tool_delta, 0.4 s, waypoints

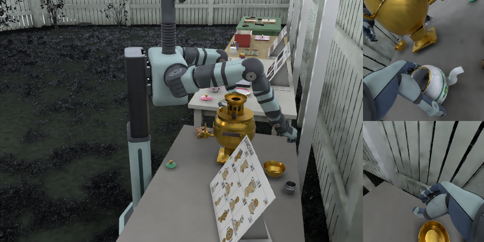R 499 752 1376, -4 74 67, 96 21 -17, 23, tips 13 21 104, 17 57 105, 3 57 105, -10 58 102. L 293 890 1695, -20 98 -6, -25 0 97, 81, tips 13 19 98, 18 -92 103, 3 -93 104, -10 -93 101. Base. Camera 1611, 0 44 90, 100 0 0

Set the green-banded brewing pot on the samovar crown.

R500500500500500500499t501500500m500500500r500500500 L500500500500500500495t500493504i500501500m500508501r500508501 B500500500
